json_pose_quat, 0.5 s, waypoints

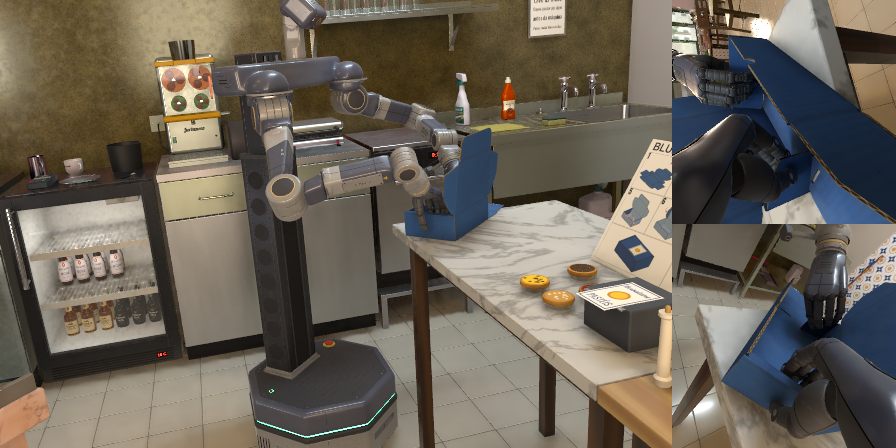R 479 -86 858, 1 11 -99, 6 99 11, 21, tips 15 33 123, 21 68 125, 4 70 125, -13 72 121, -28 68 109. L 526 117 862, 69 1 -73, 12 98 13, 0, tips 17 -41 124, 21 -55 127, 5 -50 123, -11 -45 119, -27 -50 109. Base. Camera 1131 -1536 1335, -53 80 -28, 85 53 -8
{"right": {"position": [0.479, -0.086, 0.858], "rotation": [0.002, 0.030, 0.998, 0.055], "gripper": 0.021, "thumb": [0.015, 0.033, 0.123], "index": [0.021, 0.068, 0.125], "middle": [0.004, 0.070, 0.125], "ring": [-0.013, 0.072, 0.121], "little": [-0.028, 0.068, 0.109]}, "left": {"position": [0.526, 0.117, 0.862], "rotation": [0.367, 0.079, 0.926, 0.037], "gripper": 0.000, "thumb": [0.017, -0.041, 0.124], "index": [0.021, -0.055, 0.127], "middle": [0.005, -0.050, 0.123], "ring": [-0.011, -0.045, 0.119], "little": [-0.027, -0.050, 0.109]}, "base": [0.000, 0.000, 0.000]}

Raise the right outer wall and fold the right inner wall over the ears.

{"right": {"position": [0.480, -0.087, 0.857], "rotation": [0.003, 0.029, 0.990, 0.141], "gripper": 0.000, "thumb": [0.017, 0.044, 0.120], "index": [0.020, 0.058, 0.123], "middle": [0.004, 0.065, 0.124], "ring": [-0.013, 0.069, 0.121], "little": [-0.028, 0.066, 0.109]}, "left": {"position": [0.527, 0.117, 0.857], "rotation": [0.359, 0.081, 0.929, 0.038], "thumb": [0.022, -0.076, 0.106], "index": [0.019, -0.028, 0.113], "middle": [0.004, -0.044, 0.120], "ring": [-0.011, -0.042, 0.117]}}
